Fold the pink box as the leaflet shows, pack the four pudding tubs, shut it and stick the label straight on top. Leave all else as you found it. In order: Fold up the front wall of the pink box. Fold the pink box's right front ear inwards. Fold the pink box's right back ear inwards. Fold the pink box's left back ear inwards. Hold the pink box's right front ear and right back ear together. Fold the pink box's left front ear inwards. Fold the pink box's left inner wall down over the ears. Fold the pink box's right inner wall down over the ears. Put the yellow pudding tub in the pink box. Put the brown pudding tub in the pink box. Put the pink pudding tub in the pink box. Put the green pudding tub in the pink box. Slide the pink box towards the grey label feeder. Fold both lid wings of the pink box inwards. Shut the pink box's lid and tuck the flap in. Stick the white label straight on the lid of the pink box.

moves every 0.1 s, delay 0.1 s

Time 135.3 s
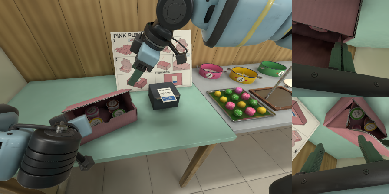C541 R489551336454586520495520402070e588515305 L441579310457555572415504447002e397516254 E484540

R483502498499484491500e468497505
R482502497499484490500e465495503
R477501493499484490500e461497502
R472502488499484490500e456497500
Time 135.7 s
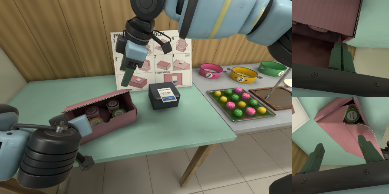C541 R481552335463592509521518404070e574514307 L441579310457555572415504447002e397516254 E484540

R467503483499484491500e453497497
R466504479499486491500 L500500500500500500512
R476509479499490493500
R488512483500493496500 L500498498
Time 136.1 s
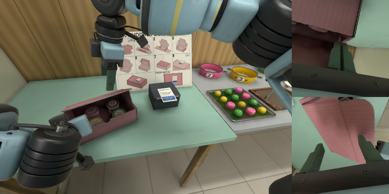C541 R468553328476597500545511411070e554513306 L441579310457555572415504447010e397516254 E484540

R497510491 L504491487500500499500
L505483475499501498540
L487484474495502493540e472490468
L468491482490503489532e451499447
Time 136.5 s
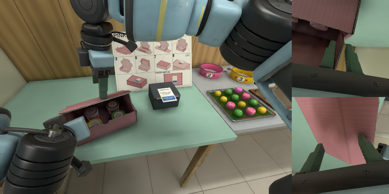C541 R465556323479598498551509414070e550514305 L442576305459556572415505447028e395514252 E484540

L462492497487504487500e448515443
L466489509487504486500e459521451
L470487517488504486500e473517463
L472487520488504486540e482517475
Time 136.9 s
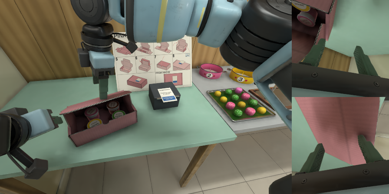C541 R465557323479598499551509414070e551514306 L428571302474573563414512450060e377518231 E484540

L474490526488504486540e491514490
L477495533488504486536
L482502541488504487500
L487507546489504488500
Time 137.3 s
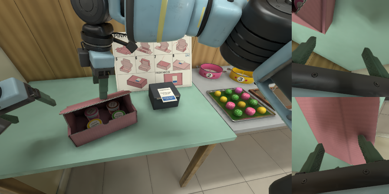C541 R465556323479598499551509414070e550514306 L417567313494587549415521452103e372523225 E484540

L491509546490504489500
L492509543491503490500
L502510539492503491500e527506540
L519514535492503492500
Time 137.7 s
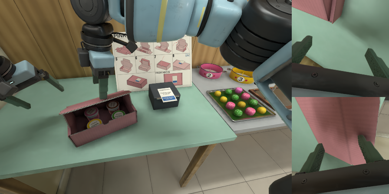C541 R465556323479598498551509414070e550514306 L412570332513593534416529453110e379527240 E484540

L535516531493502493500
L544518527494501493500
L543520521496501495500
L539525515497501496500e527512522
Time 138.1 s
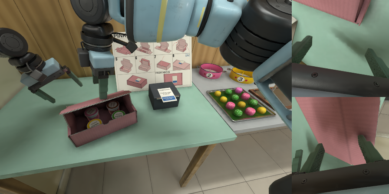C541 R465556323479598498551509414070e550514306 L425577345526594523419534453110e394532257 E484540

L529528507498501497500
L516529498
L507522493
L504510490500500500500
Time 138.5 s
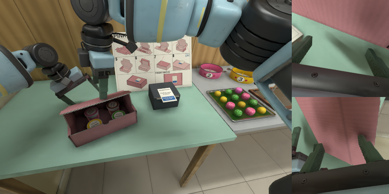C541 R465557323479598498551509414070e550514306 L437588349530593520419536453110e401538264 E484540

L505502491
hold
hold
hold
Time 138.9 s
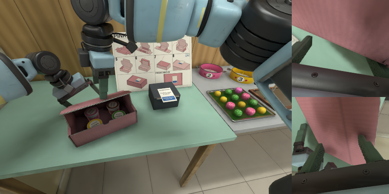C541 R465557323479598499551510414070e550514306 L439591346530593520419536453110e398539262 E484540

hold
hold
R500501500
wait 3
R503520490498502499500 L501500498500501500500
R505537481498503499500e510510506 L501500497
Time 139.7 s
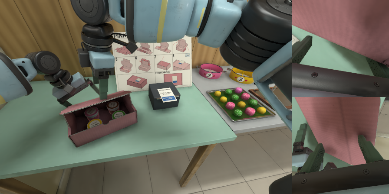C541 R465557323479598498550509414070e550514306 L439591346530593520419536453110e398539262 E484540

R505538484502502501500 L501501496500502500500
R503528491508501504500 L502500496500502500500
R503524494511500506500
R503521495511500506500
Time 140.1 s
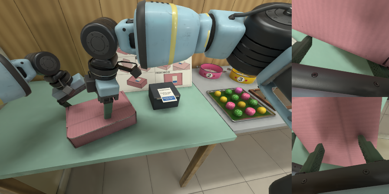C541 R467572317477597505547516413070e556517308 L440591344530593519418536455110e397539261 E484540

R502516498510500506500
R500510500509499505500
R499507501509500505500e506496499
R498505502509500505500e504494498
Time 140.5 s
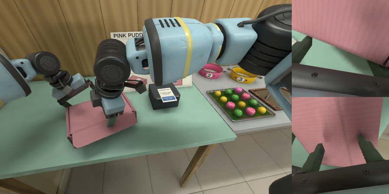C541 R467578316468593518546532417070e561518309 L440591344530593519418536455110e397538261 E484540

R497498506507500503500
R494489511
R492482515497500499500
R492480515492500496500
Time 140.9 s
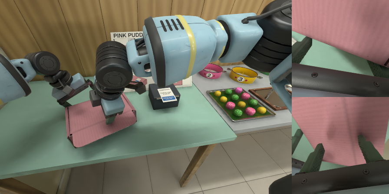C541 R466576319465590525544540420070e561515308 L440591344530593519418536455110e397538261 E484540

R492484515490500495500
R492492514489500494500
R495505509490500494500
R497513504491500496500
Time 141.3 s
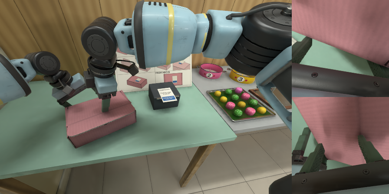C541 R462570325473596511547523415070e555517308 L440591344530593519418536455110e397538261 E484540

R499510502495500498500
hold
hold
R500501500
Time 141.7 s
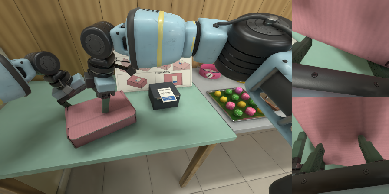C541 R462573326476597505548516414070e551521308 L440591344530593519418536455110e397538261 E484540

R500500500499500499500
R499495499495499497500
R498489497491498495500
R500484493e490493496
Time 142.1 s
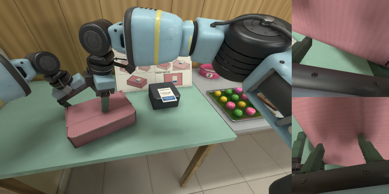C541 R462572325479598500549510413070e549521308 L440591344530593519418536455110e397538261 E484540

R503481491e500486496
R506481490501500501500
R507484487
R508490485
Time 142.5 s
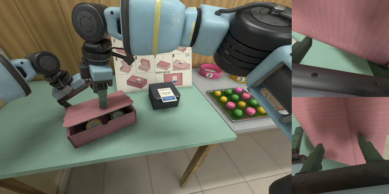C541 R463564321480598497550507414070e548517307 L440591344531593519418536455110e397538261 E484540

R508495485
R506499490
hold
R500500500
